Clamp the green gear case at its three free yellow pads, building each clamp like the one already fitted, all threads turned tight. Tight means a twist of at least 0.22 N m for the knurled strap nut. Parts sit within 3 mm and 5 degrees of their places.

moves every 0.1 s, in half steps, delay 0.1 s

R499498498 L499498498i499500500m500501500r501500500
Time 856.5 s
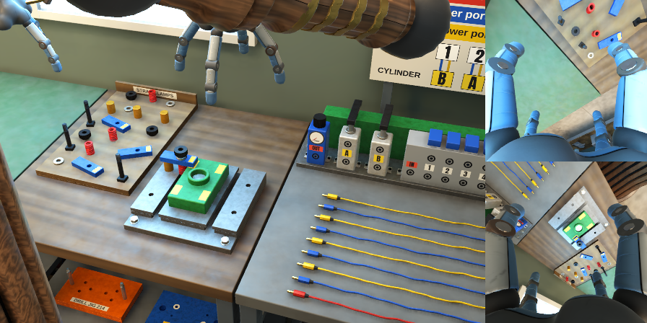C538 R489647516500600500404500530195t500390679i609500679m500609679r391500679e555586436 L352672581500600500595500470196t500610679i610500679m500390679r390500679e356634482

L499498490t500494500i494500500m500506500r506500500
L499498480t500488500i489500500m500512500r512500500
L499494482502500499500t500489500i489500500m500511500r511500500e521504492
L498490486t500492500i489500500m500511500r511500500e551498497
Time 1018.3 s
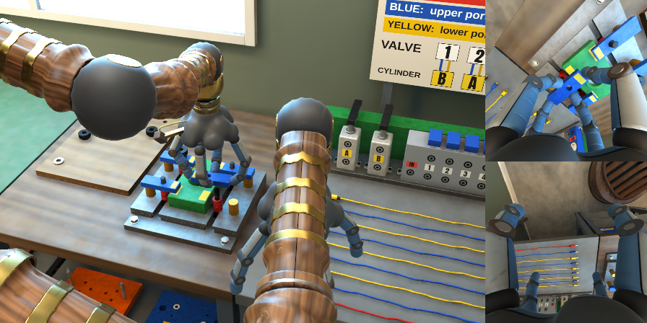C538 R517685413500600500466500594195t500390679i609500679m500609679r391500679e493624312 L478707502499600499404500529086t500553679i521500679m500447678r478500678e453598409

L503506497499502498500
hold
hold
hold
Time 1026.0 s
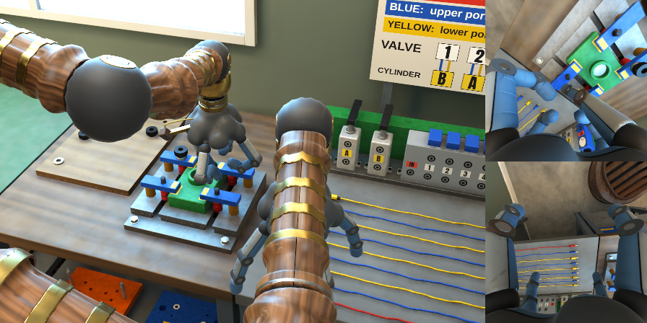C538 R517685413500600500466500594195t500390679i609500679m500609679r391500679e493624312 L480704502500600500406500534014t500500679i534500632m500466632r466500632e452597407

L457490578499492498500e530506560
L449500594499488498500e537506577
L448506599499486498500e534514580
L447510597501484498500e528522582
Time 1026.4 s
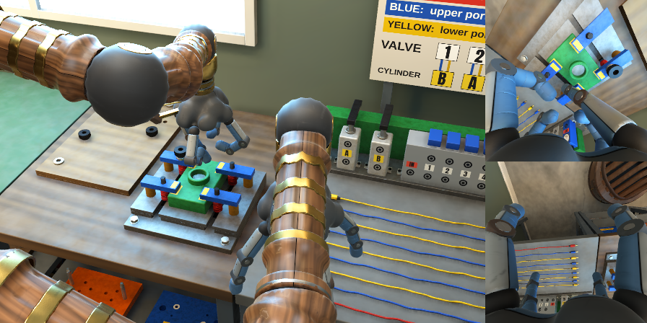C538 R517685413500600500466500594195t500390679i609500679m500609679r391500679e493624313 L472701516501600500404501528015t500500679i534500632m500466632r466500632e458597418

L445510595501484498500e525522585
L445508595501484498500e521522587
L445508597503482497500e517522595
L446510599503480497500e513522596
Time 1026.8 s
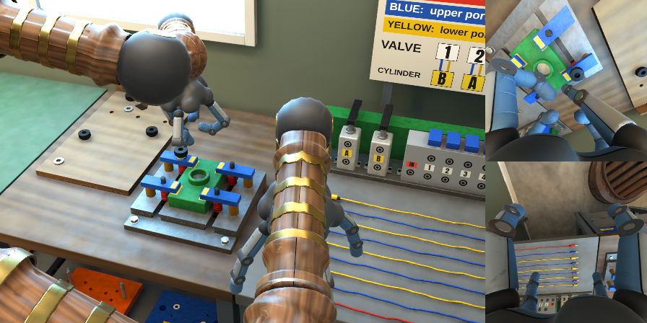C538 R517685413500600500466500594195t500390679i609500679m500609679r391500679e493624312 L461704537502600501401502517015t500500679i534500632m500466632r466500632e463602437

L448510599503480497500e509520595
L447510597501480498500e503522598
L445510597501480498500e500518599
L445510597504480499500e495516597
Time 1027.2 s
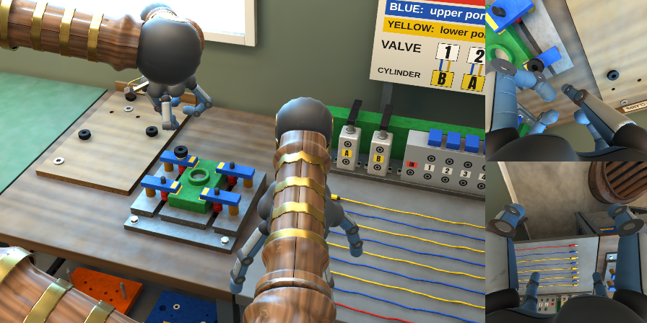C538 R517685413500600500466500594195t500390679i609500679m500609679r391500679e493624312 L450706559504600502400504502015t500500679i534500632m500466632r466500632e465606459

L447510595504480499500e490516594
L447510595503480497500e486514595
L447510597505480497500e480514596
L447508597505480497500e475514594
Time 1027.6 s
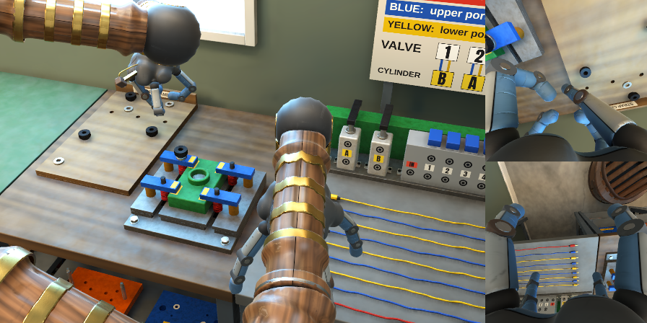C538 R517685413500600500466500594195t500390679i609500679m500609679r391500679e493624312 L438709580504600504401505486015t500500679i534500632m500466632r466500632e463609481

L447508595503480497500e471514593
L447510595504482499500e466512592
L447510595504482499500e462510589
L447508595504482499500e457510588
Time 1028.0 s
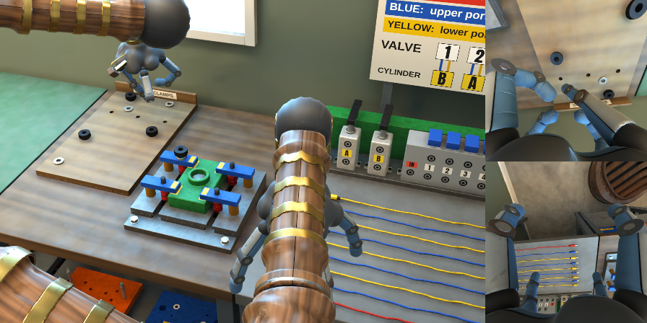C538 R517685413500600500466500594195t500390679i609500679m500609679r391500679e493624312 L427711601505600507404506472015t500500679i534500632m500466632r466500632e457611502

L447508595506484498500e452512585
L449508594506486498500e446510587
L452510591503486497500e441510582
L455512580504488499500e443514573
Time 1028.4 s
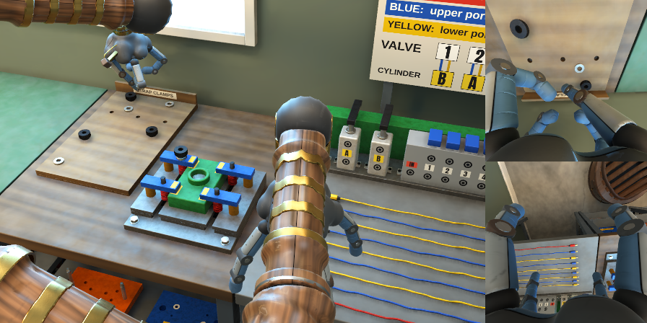C538 R517685414500600500466500594195t500390679i609500679m500609679r391500679e493624312 L415714623504599509409507460015t500500679i534500632m500466632r466500632e446613522

L462514566504492499500e449512557
L476514542504494499500
L489510522
L498504507
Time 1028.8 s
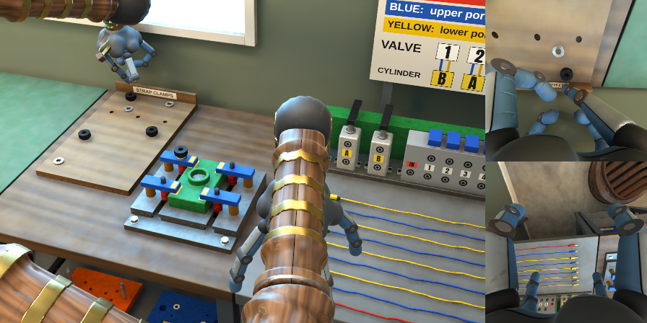C538 R517685414500600500466500594195t500390679i609500679m500609679r391500679e493624312 L407717638504599510412508454015t500500679i534500632m500466632r466500632e434615536

hold
L501498496
hold
hold
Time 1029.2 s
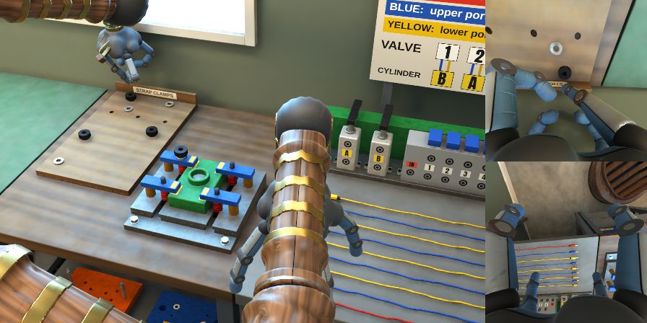C538 R517685414500600500466500594195t500390679i609500679m500609679r391500679e493624312 L407718639504599511412509454015t500500679i534500632m500466632r466500632e433616536

hold
L499496496
L500496494
hold
L499496496
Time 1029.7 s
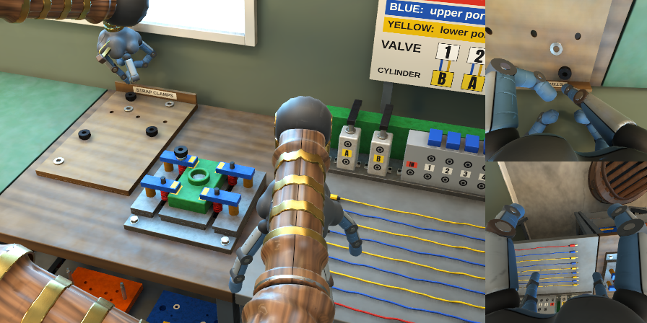C538 R517685414500600500466500594195t500390679i609500679m500609679r391500679e493624312 L407718638504599511412509454015t500500679i534500632m500466632r466500632e433616536

hold
hold
L498504492
L498514486
L499524488
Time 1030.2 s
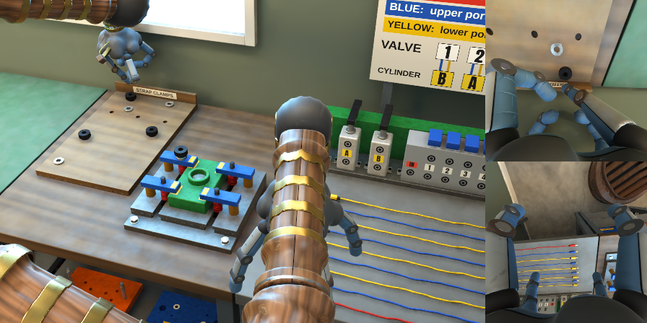C538 R517685414500600500466500594195t500390679i609500679m500609679r391500679e493624312 L407719638504599511412509454015t500500679i534500632m500466632r466500632e434616535

L498528492
L499528496
L499524498e491510505
L499516496
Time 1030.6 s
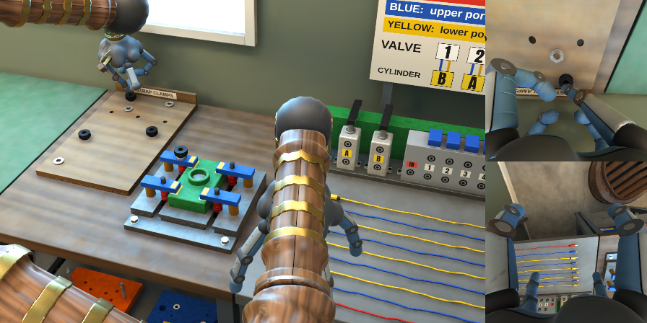C538 R517685414500600500466500594195t500390679i609500679m500609679r391500679e493624312 L407725637504599511412509454015t500500679i534500632m500466632r466500632e432620535

L499508496
L497506488
L495506481t500502501
L491504473t500503501
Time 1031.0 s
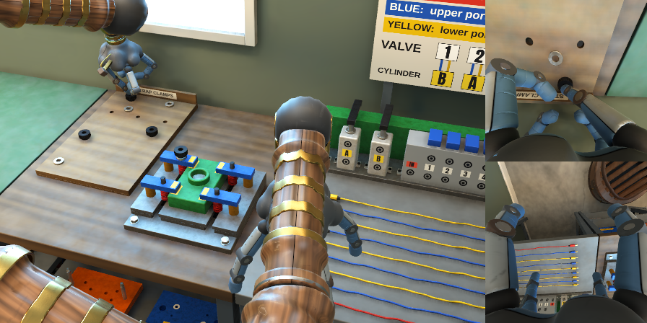C538 R517685414500600500466500594195t500390679i609500679m500609679r391500679e493624312 L406727636504599512412509454012t500497677i534500632m500466632r466500632e432621535

L489502468
L488500472t500507503
L493498481t500507504
L495492489
